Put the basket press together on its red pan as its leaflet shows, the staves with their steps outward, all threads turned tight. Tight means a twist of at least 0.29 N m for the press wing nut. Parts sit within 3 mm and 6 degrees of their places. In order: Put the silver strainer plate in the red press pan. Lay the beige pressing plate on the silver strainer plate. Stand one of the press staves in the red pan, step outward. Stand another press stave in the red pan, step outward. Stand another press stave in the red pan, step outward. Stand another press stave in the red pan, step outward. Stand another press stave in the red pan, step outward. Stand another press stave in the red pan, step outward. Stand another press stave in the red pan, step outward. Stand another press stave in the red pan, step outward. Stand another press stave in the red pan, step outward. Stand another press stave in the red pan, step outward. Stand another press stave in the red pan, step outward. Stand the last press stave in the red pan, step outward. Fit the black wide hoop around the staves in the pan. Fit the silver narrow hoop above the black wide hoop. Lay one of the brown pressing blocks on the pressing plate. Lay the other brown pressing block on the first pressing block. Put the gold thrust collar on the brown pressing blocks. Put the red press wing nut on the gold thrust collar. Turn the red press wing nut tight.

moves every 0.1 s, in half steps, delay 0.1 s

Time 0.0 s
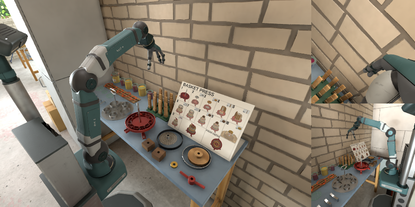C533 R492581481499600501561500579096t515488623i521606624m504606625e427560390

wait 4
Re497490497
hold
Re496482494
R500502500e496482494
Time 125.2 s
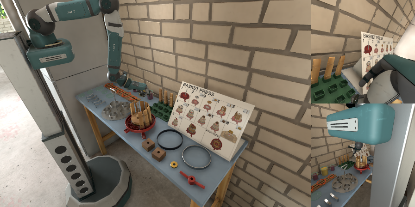C533 R477630480526594522595479479011t515529624i515565626m506543574e443499472

R582508555452448502500
R580510555452446500500
R580510555452446500500
R580506557452446500500
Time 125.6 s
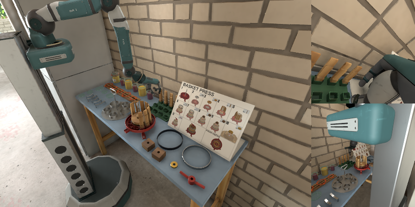C533 R494632490521598497595481523011t515529624i515565626m506543574e442500480

R578504555454446498500
R574510553456448496500
R566522548460452497500t500505500i500493500
R547540534472468499500
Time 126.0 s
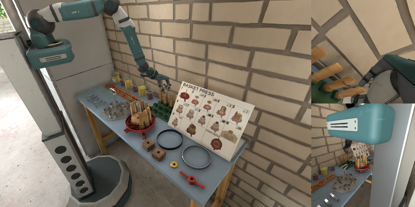C533 R510634499527593474579494561010t515529624i515565626m506543574e442506485

R523552519486482499500t500505500i501493500
R506552508t500505500i500495500
R500542504t500501500i500497499
R498524502t500502500i500496499m500500499
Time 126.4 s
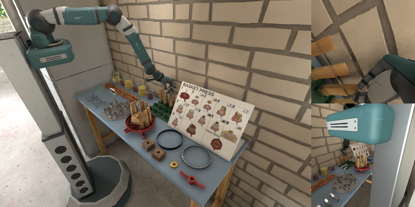C533 R515644503530590468571501570000t515535625i516557626m506543574e442517487

Rt500503500i500499500m500501500
R500500500t500503499i500498499
Rm500500499
R500496500t500501499
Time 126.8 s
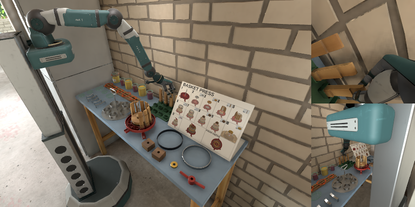C533 R515646503531590469571500570000t515536625i516556626m506544574e442519487

R500474500
R496452498m500500499
R478438487504506504500t501502500
R453440474508514510500m500500499
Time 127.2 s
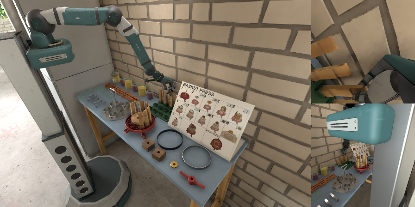C533 R514640503531590469572500570000t515535624i516556625m506544572e442510486

R423456459513524516500
R400476448517532521500
R390488444521538521500
R388490442521540519500
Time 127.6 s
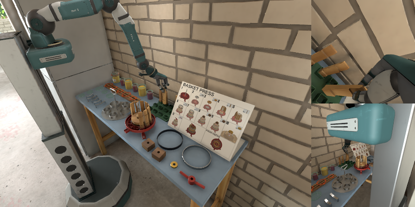C533 R497632495515595474583502556000t515535625i516556625m506544572e440495483

R386490442521542517500
R386488444521544515500
R386486448522544511500
R384486448522544509500
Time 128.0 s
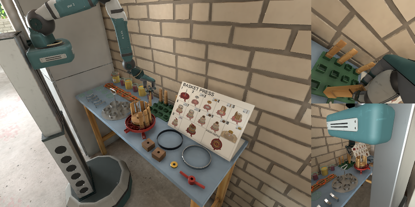C533 R473629484500599488595504530000t515535625i516556625m506544572e439487477

R384488448522544507500
R390492444522548505500
R404496439522552501500
R420502431524558497500
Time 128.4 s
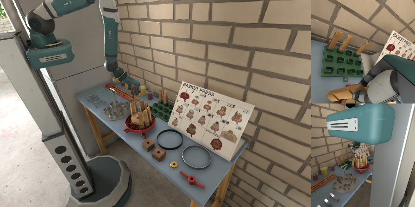C533 R450627475495600505600505498000t515535625i516556625m506544572e440487468

R449506428522558491500
R472510433518552489500
R490510448514540489500
R497508464508526490500
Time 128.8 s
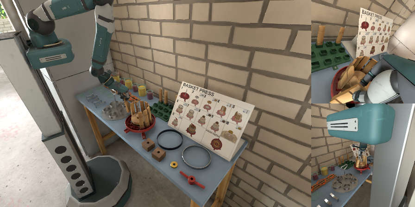C533 R441628462507598520592502461000t515535625i516556625m506544572e442496455

R501504480
R500502492500504498500
hold
hold
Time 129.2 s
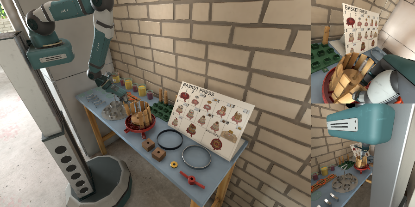C533 R441629459512597522589500454000t515535625i516556625m506544572e442498452

R504500496496494504500t500504499i501497500
R506502494490488508500t500508497i501493498m500500498
R510504492486482509500m500500497
R512506492486480509500t500508497i501491497m500500497
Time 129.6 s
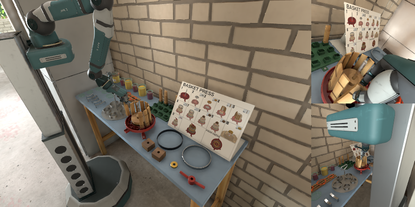C533 R442629458508598518591501459000t515537624i516555625m507544571e441495452

R518508495488482510500m500500497
R522508497492486506500t501508498m500500497
R518508499496492504500m500500497
R510506498498496502500m500500497
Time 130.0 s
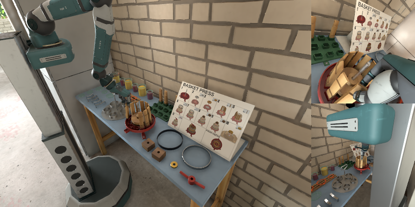C533 R445631457501599511595503469000t515536624i516555625m507544567e441494452

R504502498
Rm500501498
hold
hold
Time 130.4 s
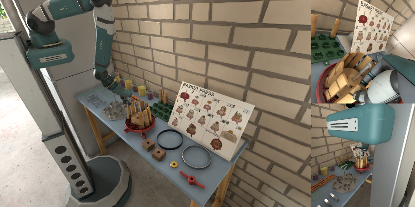C533 R446632456500599511595503470000t515536624i516555625m507544564e441494452

R498500498500502496500
R498500496502504492500
R496500496502506490500
R498500496502506490500
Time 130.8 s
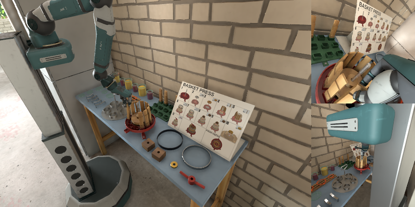C533 R446632456504599511595500468000t515536624i516555625m507545564e441496451

R498502496500506492500
R498502496500504494500
R498502498500502496500
hold
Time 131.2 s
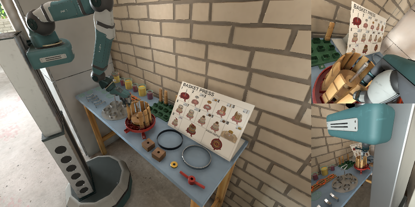C533 R446632455509599512594496465000t515536624i516555625m507545564e442498450

hold
hold
R502500500
R502502500
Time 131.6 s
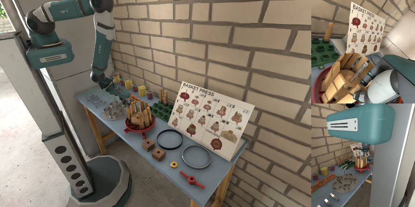C533 R446632455510599512594495465000t515536624i516555625m507545564e442499450

R502506500
R500510500
R500510500
R500510500
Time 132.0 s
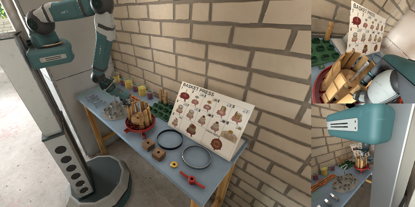C533 R446634455509599512594495465000t515536624i516555625m507545564e442500450

hold
R500504500
hold
hold
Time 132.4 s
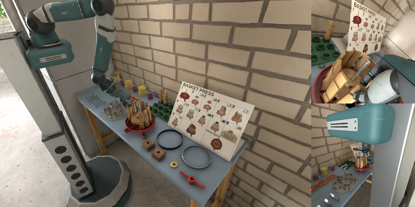C533 R446635455510599512594495465000t515536624i516555625m507545564e442501450

R500502504500498500500
R500506508
R500510510500496500500
R500510510t502506498i501494498m500500499
R500508506t500502499i500498499
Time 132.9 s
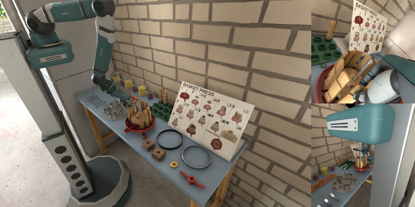C533 R446636457509599512594495467000t515536624i516555625m507545564e443503452

R500506502t500499500i500501500m500500501
Rt500497500i500503500m500500501
Rt500495500i499505500
Rt500492500i499510500m500500502
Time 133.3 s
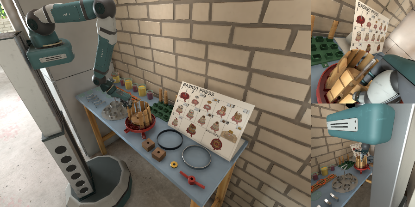C533 R446637457509599512594495467002t515534624i516557625m507545564e443504452

Rt500496500i499507500m500497505
Rm500499504
R500492500
R500472500m500500502
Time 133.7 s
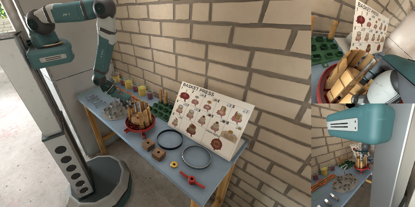C533 R446637457509599512594495467010t515529624i515564625m507543568e443504452

R506452506498496500500
R525442523494484500500m500500502
R546452544488470502500m500500502
R568476564484458501500
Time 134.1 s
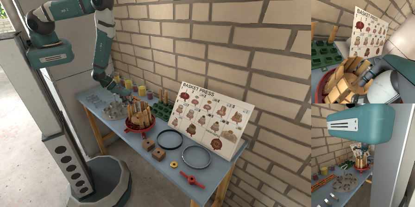C533 R449628460509599510596494474010t515529624i515565625m507543570e441491457

R579500579480452499500m499500502
R585510585478450499500m499500502
R587512587478450497500m500500502
R587510589478452497500m500501502
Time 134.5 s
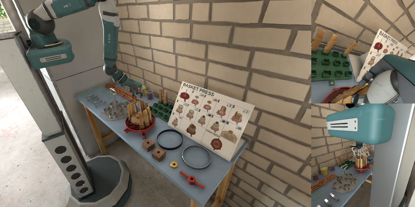C533 R466628474507600498599493509010t515529624i515565625m506543573e440489471

R585512589478454495500
R585512589478456495500
R587514591478456493500
R587514591478456493500
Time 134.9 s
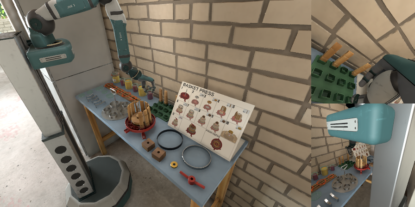C533 R484630491512598485591495541010t515529624i515565625m506544574e440493483

R585514589478460493500
R579522585480462491500
R567536572482468491500t500505500i500495500
R542550546490480494500
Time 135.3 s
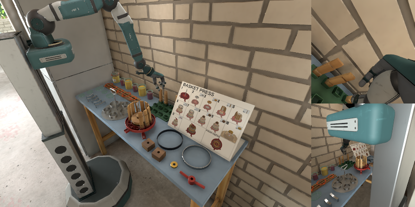C533 R501634508523594475575499566010t515529624i515565625m506544574e440503491

R517554523496492498500i500495500
R502550506t500504500i501495500
R498540502t500504500
R498522500t500501500
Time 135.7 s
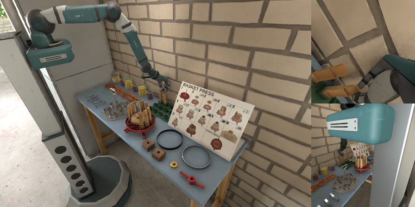C533 R506644512526593473571501570001t515535624i516558626m506544574e440514492

Rt500501499i500497499m500500499
R500500500t500501499m500500498
Rt500502500
R500492500
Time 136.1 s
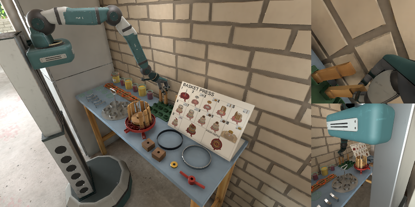C533 R505646512526593473571500570000t515535624i516556625m506544573e440515492

R500470500m500500499
R492448496
R469436481500502502500
R439440462500506504500
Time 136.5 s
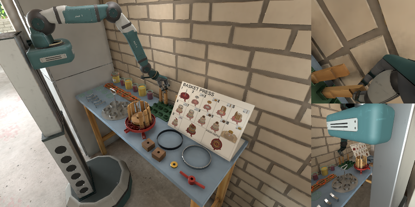C533 R504639512526593473571500570000t515536625i516556625m506544572e440505492

R408460441500508508500
R387478426500512510500
R377488422502514510500
R377488422502514508500
